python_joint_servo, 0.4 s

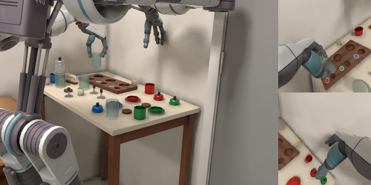R joints 99 25 -93 95 50 -74 77, 773 38 282, 0 0 -100, 100 0 0, 119, tips 21 -14 152, 30 130 154, 6 130 155. L joints 51 45 -26 81 62 -68 -15, 790 402 172, -2 -1 -100, -89 45 1, 50, tips 22 -17 153, 33 -88 155, 9 -87 155. Torso joints 542. Base. Camera -803 -813 581, 82 48 -30, 51 -86 4
right.servo_j([1.731, 0.444, -1.630, 1.660, 0.875, -1.297, 1.337])
right.gripper.move(0.119)
right.move_thumb(0.021, -0.014, 0.152)
right.move_index(0.030, 0.130, 0.154)
right.move_middle(0.006, 0.130, 0.155)
left.servo_j([0.891, 0.783, -0.456, 1.420, 1.087, -1.182, -0.264])
left.gripper.move(0.050)
left.move_thumb(0.022, -0.017, 0.153)
left.move_index(0.033, -0.088, 0.155)
left.move_middle(0.009, -0.087, 0.155)
torso.move(0.542)
base.move(0.000, 0.000, 0.000)

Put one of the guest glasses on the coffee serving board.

right.servo_j([1.731, 0.444, -1.630, 1.662, 0.875, -1.297, 1.337])
left.servo_j([1.001, 0.676, -0.483, 1.124, 1.017, -1.091, -0.338])
left.gripper.move(0.035)
left.move_thumb(0.023, -0.030, 0.152)
left.move_index(0.033, -0.081, 0.154)
left.move_middle(0.008, -0.080, 0.153)
